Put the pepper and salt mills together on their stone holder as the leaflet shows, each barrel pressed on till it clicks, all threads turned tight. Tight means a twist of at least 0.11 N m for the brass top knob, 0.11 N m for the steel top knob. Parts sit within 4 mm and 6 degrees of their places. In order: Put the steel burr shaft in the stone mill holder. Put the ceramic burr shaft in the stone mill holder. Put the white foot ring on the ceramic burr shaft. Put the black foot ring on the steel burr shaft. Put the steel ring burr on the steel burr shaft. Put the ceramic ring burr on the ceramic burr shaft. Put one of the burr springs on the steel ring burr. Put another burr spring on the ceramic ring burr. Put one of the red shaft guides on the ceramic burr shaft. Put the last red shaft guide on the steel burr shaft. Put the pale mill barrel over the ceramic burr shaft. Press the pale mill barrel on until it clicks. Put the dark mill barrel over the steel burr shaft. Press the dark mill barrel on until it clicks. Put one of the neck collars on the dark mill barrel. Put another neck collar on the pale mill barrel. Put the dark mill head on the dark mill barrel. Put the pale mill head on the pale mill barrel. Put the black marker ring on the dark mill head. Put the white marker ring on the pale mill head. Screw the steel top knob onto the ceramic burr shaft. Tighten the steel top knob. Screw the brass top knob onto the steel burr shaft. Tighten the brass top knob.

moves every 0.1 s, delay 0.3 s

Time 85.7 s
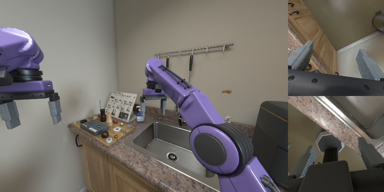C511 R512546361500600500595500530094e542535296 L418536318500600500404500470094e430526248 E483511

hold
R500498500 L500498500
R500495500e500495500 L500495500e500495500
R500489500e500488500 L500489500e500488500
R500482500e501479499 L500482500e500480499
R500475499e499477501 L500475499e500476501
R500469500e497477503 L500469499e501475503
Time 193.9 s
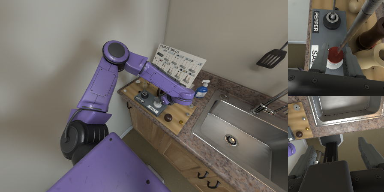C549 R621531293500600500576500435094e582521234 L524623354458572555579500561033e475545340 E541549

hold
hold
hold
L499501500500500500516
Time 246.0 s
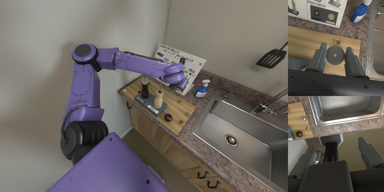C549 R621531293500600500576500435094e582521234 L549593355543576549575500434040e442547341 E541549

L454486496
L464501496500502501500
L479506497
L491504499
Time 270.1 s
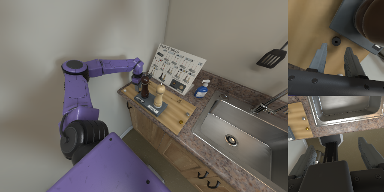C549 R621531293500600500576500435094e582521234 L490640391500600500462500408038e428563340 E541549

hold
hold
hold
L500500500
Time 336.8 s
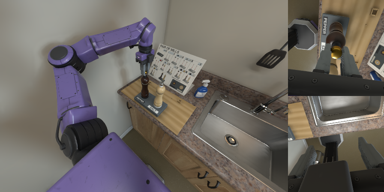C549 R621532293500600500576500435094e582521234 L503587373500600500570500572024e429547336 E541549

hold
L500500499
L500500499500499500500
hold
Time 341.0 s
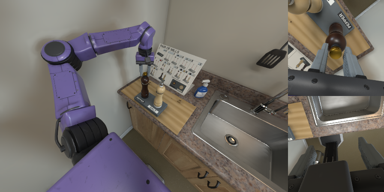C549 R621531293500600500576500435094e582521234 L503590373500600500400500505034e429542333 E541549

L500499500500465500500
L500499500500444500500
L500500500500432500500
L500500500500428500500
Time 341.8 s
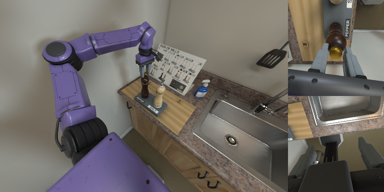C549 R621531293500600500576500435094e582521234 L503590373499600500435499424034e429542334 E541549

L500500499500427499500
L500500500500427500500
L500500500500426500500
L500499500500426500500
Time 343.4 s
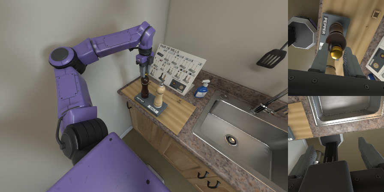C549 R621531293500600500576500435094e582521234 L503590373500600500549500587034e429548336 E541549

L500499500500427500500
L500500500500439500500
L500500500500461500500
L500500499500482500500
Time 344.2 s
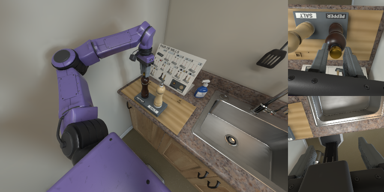C549 R621531293500600500576500435094e582521234 L503590373500600500438500579034e429550337 E541549

hold
hold
hold
L500500500500504500500
L500500500500523500500
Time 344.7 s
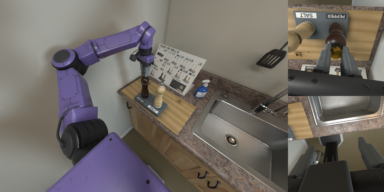C549 R621531293500600500576500435094e582521234 L503589373500600500438500579024e429550337 E541549

L500500500500546500500
L500500500500563500500
L500500500500571500500
L500500500500573500500
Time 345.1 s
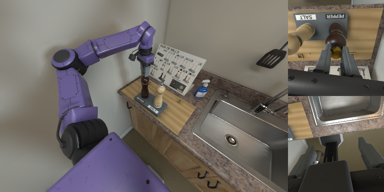C549 R621531293500600500576500435094e582521234 L503589373500600500455500590024e429550337 E541549

L500500500500574500500
L500500499500573500500
L500500499500573500500
L500500499500573500500
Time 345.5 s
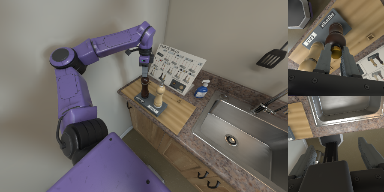C549 R621531293500600500576500435094e582521234 L503590373500600500535500594024e429548336 E541549

L500500499499574501500
L500500500500574501500
L500500500500574501500
L500500500500573500500
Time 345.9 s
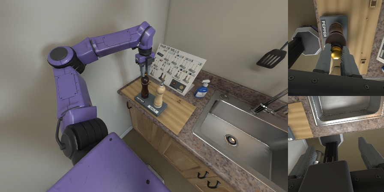C549 R621531293500600500576500435094e582521234 L503590373500600501593500538024e428547335 E541549

L500500500500573500500
L499500500500573500500
L499500500500573500500
L500500500500574501500e501499500
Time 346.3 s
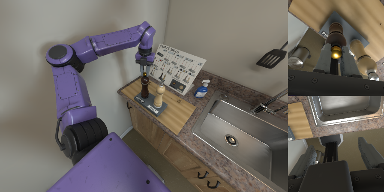C549 R621531293500600500576500435094e582521234 L503590373500600500590500457024e429545335 E541549

L500500499500574501500
L500500499500574501500
L500500500500573500500
L500500500499573500500
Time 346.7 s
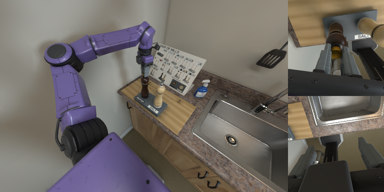C549 R621531293500600500576500435094e582521234 L503590373500600500528500404024e429544335 E541549

L500500500499573500500
L500500500500574501500
L500500500500574501500
L500500499500574501500
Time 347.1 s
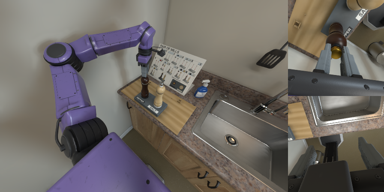C549 R621531293500600500576500435094e582521234 L503590373500600500448500415024e429543334 E541549

L499500499500569500500
L499500500500550500500
hold
L500500500500510501500
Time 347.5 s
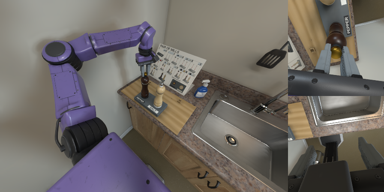C549 R621531293500600500576500435094e582521234 L503590373500600501402500481024e429542333 E541549

L500500500500503501500
hold
hold
hold
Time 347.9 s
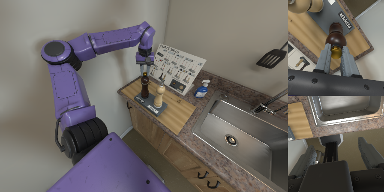C549 R621531293500600500576500435094e582521234 L503590373500600500400500505024e429542333 E541549

L499500500500500500510
hold
hold
L500500499
L500500499500487501500
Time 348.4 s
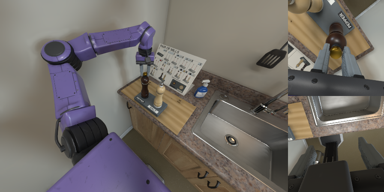C549 R621531293500600500576500435094e582521234 L503590373500600500400500505034e429542333 E541549

L500500499500465500500
L500500500500444500500
L500500500500432500500
L500500500500428500500
L500500500500427500500
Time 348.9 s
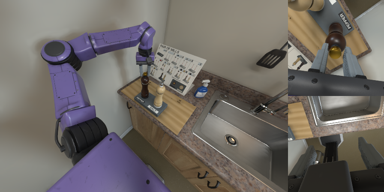C549 R621531293500600500576500435094e582521234 L502590373500600500401500484034e429542333 E541549

L500500500500426500500
L500500500500426500500
L500500500500426499500
L500500500500427500500
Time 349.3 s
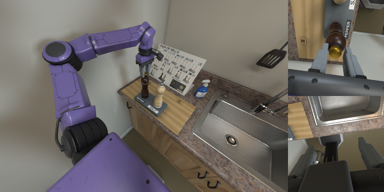C549 R621531293500600500576500435094e582521234 L503590373499600500443500418034e429543334 E541549

L500500500500427500500
L500499500500427500500
L501499499501426500500
L500500499501426500500
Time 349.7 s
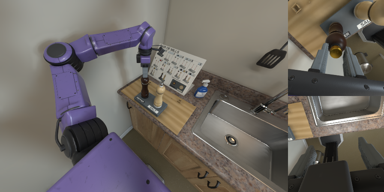C549 R621531293500600500576500435094e582521234 L502590373500600500523500403034e429544334 E541549

L500500499500426500500e499507503
L500500500500426500500
L500500500500426500500
L500500500500427500500
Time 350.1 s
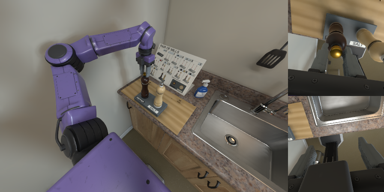C549 R621531293500600500576500435094e582521234 L503590373500600500588500452034e429545335 E541549

L500500500500427500500
L500500500500427500500
L500500500500426500500
L500499500500426500500
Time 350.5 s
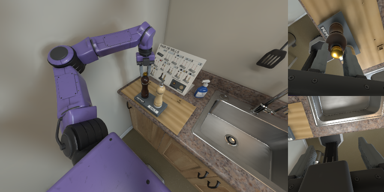C549 R621531293500600500576500435094e582521234 L503590373500600500594500533034e429547336 E541549

L500500500500426500500
L500500500500426500500
L500500500500426500500
L500500499500427500500
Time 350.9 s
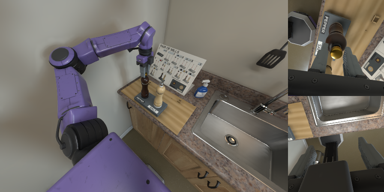C549 R621531293500600500576500435094e582521234 L503590373500600500538500592034e429549336 E541549

L500500499500439500500
L500500500500461500500
L500500500
hold
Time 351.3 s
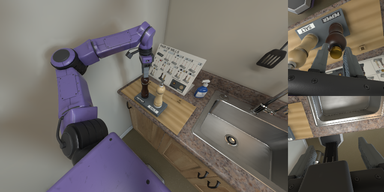C549 R621531293500600500576500435094e582521234 L503590373500600500457500590034e429550337 E541549

hold
hold
L500500499500500500466
hold
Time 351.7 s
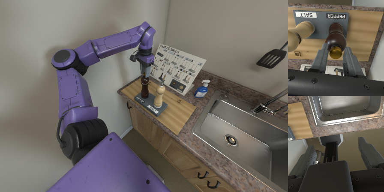C549 R621531293500600500576500435094e582521234 L503590373500600500437500577034e429550337 E541549

hold
L500500500
L500500500500504500500
L500500500500524500500
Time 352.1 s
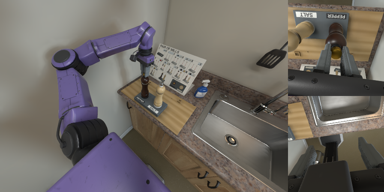C549 R621531293500600500576500435094e582521234 L503590373500600500437500577024e429550337 E541549

L500500500500546500500
L500500500500564500500
L500500500500571500500
L500500500500573500500
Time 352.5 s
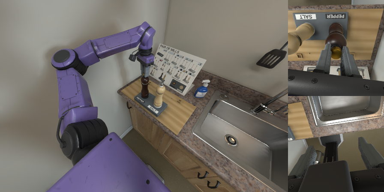C549 R621531293500600500576500435094e582521234 L503590373500600500454500589024e429550337 E541549

L500500499500573500500
L500500499500573500500
L500499499500574500500
L500499499500574501500
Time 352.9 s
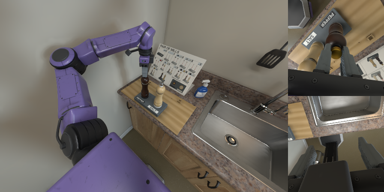C549 R621531293500600500576500435094e582521234 L503590373500600500533500594024e428548336 E541549

L500499500500574501500
L500499500500574501500
L500499499499574501500
L500499499500574500500
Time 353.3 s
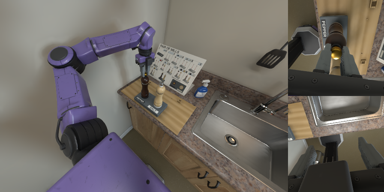C549 R621531293500600500576500435094e582521234 L503590373500600501592500538024e428547335 E541549

L499499499500573500500
L499499499500573500500
L500499500500573500500
L500499500500574501500e501498500
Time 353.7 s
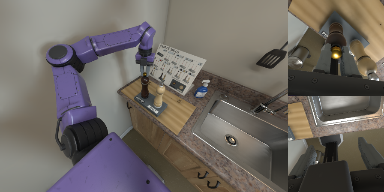C549 R621531293500600500576500435094e582521234 L503590373500600500590500457024e428545335 E541549

L500499500500574501500
L500499499500574500500
L500499499500574500500
L500499499500574500500
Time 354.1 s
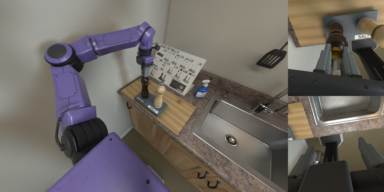C549 R621532293500600500576500435094e582521233 L503590373500600500529500404024e429545334 E541549

L500499499500574500500
L500499500500573501500
L500499500500573501500
L500499499500574501500
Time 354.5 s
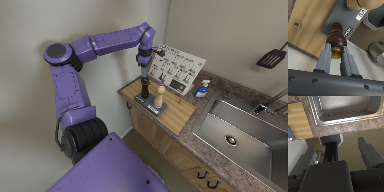C549 R621532293500600500576500435094e582521233 L503590373500600501448501415024e429543334 E541549

L499499499499570501500
L499499499499551500500
hold
L500499500500510500500
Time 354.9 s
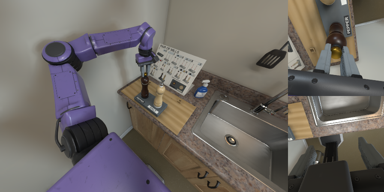C549 R621532293500600500576500435094e582521233 L503590373500600501402500481024e429542333 E541549

hold
hold
hold
hold
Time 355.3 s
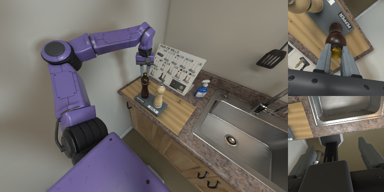C549 R621532293500600500576500435094e582521233 L503590373500600500400500505024e429542333 E541549

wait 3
L500498499500500500511
hold
hold
L500500500
L500500500500488501500
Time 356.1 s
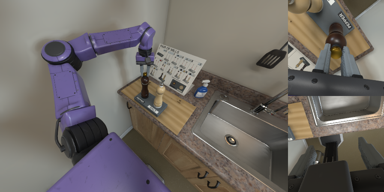C549 R621532293500600500576500435094e582521233 L503590373500600500400500505035e429542333 E541549

L500500500500465500500
L500500500500444500500
L500500500500432500500
L500500500500428500500
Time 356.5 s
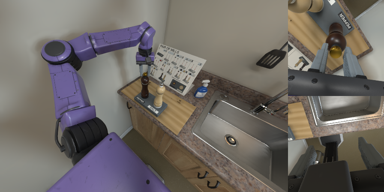C549 R621532293500600500576500435094e582521233 L503590373500600500400500493035e429541333 E541549

L500500500500427500500
L500500500500426500500
L500500500500426500500
L500500500500426500500
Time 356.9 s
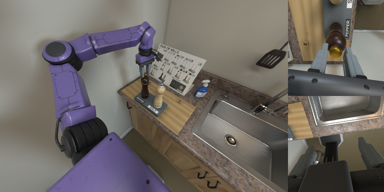C549 R621532293500600500576500435094e582521234 L503590373500600500435500424035e429542334 E541549

L500500499500427500500
L500500499500427500500
L500500500501427500500e499507503
L500499500501426500500
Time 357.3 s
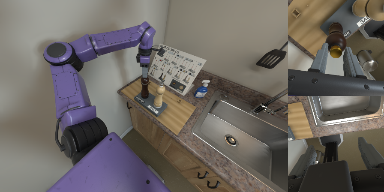C549 R621532293500600500576500435094e582521234 L503590373500600500513500401035e429544334 E541549

L500500500500426500500
L500500500500426500500
L500500500500426500500
L500500500500426500500
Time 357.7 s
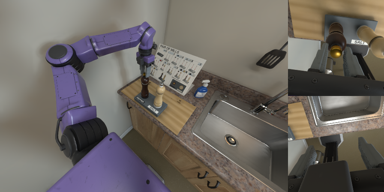C549 R621532293500600500576500435094e582521234 L503590373500600500582500443035e429546335 E541549

L500500500500426500500
L500500499500427500500
L500500499500427500500
L500500500500427500500
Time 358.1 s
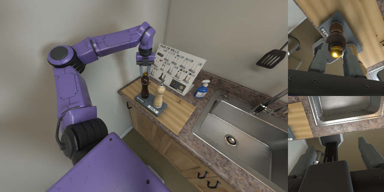C549 R621532293500600500576500435094e582521234 L503590373500600500597500524035e429547336 E541549

L500499500500426500500
L500500500500426500500
L500500500500426500500
L500500500500426500500
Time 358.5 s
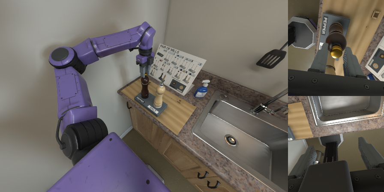C549 R621532293500600500576500435094e582521234 L503590373500600500548500588035e429548336 E541549

L500500500500427500500
L500500500500439500500
L500500500500461500500
L500500499
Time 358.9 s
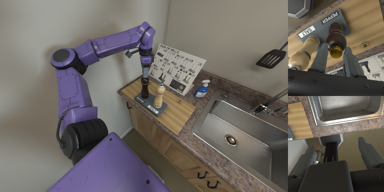C549 R621532293500600500576500435094e582521234 L503590373500600500467500594035e429550337 E541549

hold
hold
hold
L500499500500500500466
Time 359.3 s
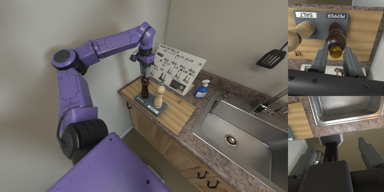C549 R621532293500600500576500435094e582521233 L503590373500600500437500577035e429550337 E541549

hold
hold
hold
L500500500500504500500
L500500500500524500500
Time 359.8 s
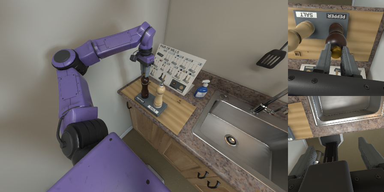C549 R621532293500600500576500435094e582521233 L503590373500600500437500577024e429550337 E541549

L500500500500546500500
L500500499500564500500
L500500499500571500500
L500500499500573500500
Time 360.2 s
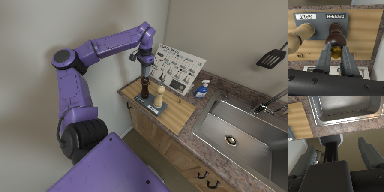C549 R621532293500600500576500435094e582521234 L503590373500600500454500589024e429550337 E541549

L500500500500573500500
L500500500500573500500
L500500500500574500500
L500500499500574500500
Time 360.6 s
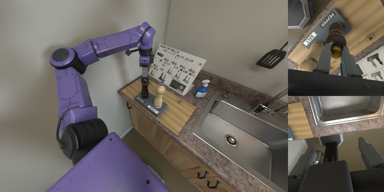C549 R621532293500600500576500435094e582521233 L503590373500600500533500594024e429548336 E541549

L500500499499574500500
L500500499499574501500
L500500499499574501500
L500500500500573500500
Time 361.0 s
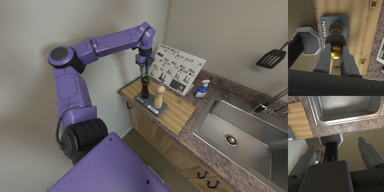C549 R621532293500600500576500435094e582521233 L503590373500600501592500538024e428547335 E541549

L499500500500573500500
L499500500500573500500
L499500500500574500500e500499499
L500500500500574500500
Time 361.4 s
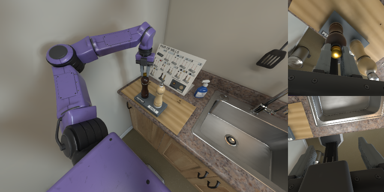C549 R621532293500600500576500435094e582521234 L503590373500600500590500457024e429545335 E541549

L500500500500574500500
L500500500500574500500
L500500499500574500500
L500500499500574500500
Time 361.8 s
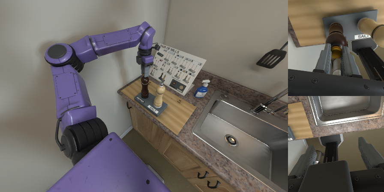C549 R621531293500600500576500435094e582521234 L503590373500600500529500404024e429544334 E541549

L500500500500574501500
L500500500500573501500
L500500500500573501500
L500500500500573501500
